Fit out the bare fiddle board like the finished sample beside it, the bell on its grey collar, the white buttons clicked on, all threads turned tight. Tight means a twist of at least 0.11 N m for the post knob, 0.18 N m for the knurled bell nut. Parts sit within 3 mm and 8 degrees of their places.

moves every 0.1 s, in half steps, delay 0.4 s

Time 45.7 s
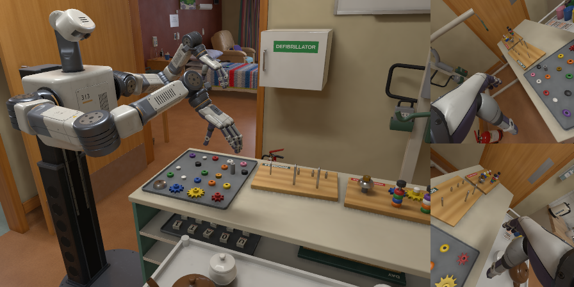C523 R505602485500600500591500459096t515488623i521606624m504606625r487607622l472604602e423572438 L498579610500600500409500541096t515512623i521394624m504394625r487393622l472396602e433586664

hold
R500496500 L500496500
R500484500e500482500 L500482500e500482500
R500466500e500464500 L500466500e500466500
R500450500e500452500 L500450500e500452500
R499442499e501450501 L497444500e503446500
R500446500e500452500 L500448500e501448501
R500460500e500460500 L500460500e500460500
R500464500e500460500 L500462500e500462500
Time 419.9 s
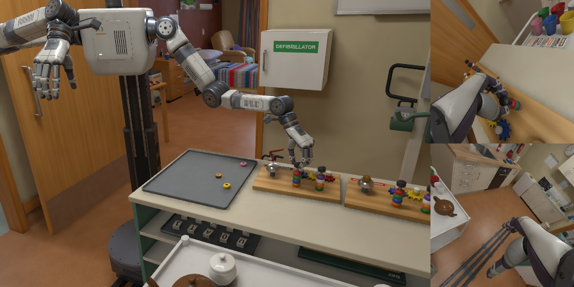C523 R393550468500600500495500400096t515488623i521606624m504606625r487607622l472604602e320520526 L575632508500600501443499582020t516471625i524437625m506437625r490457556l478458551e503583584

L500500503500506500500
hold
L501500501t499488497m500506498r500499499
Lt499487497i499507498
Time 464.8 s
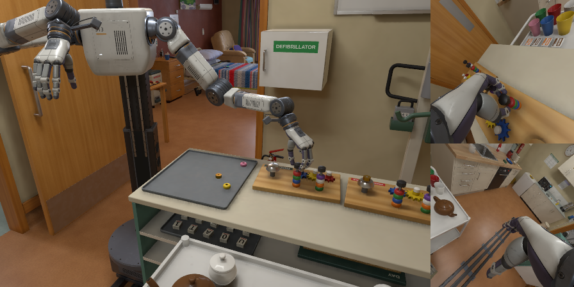C523 R393550468500600500495500400096t515488623i521606624m504606625r487607622l472604602e320520526 L575633508499600500431499573029t514475625i524432625m506431626r490457556l478458551e504584587

L500498497503398500500t501500499r500501506
L500498497503400500500l500500503
L499498499503430500500t501500500l500500502
L500496500503466500500r500500502l500500502
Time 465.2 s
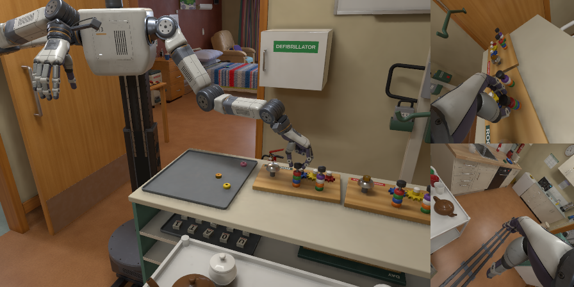C523 R393550468500600500495500400096t515488623i521606624m504606625r487607622l472604602e320520526 L575633508499600499400499510029t514475625i523432625m506431626r490458558l479461553e494585573

Lr500500502
Ll500500502
hold
hold
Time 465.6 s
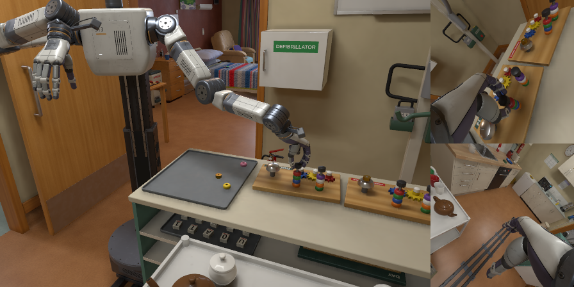C523 R393550467500600500495500400096t515488623i521606624m504606625r487607622l472604602e320520526 L575633507500600500414500449029t515475624i524431625m506431626r490460564l479461557e496572555

hold
L500502497
hold
hold
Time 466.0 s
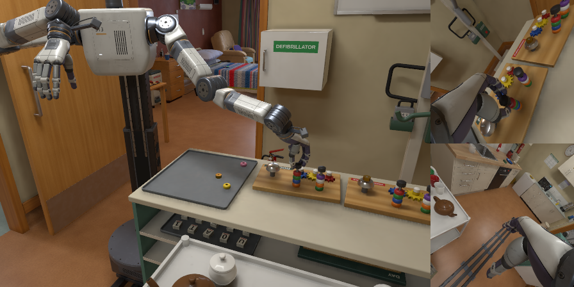C523 R393550468500600500495500400096t515488623i521606624m504606625r487607622l472604602e320520526 L575633508500600500416500445029t515475625i524431625m506431626r490460566l478461559e497571554

Lt500497500i500501501m500503500
Lt500495500i500504501m500506500
Lt500495500i500505500
Lt500495500i500507500m500506500
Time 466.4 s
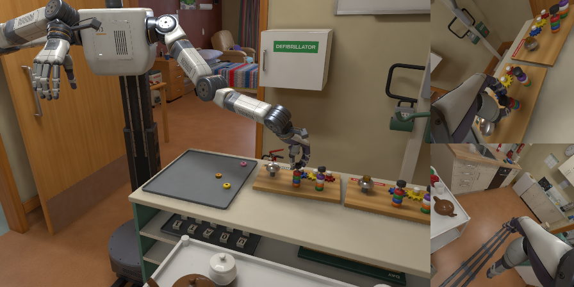C523 R393550467500600500495500400096t515488623i521606624m504606625r487607622l472604602e320520526 L575633507500600500416500445029t515475625i524431625m506431626r490460566l478461560e497570553

Lt500496499i499503499m500502499
Lt501491497i499504498m500504497r500500498l501499498
Lt501486496i499505498m500506497r500500497
Lt501490497i499504499m500505498l501499497
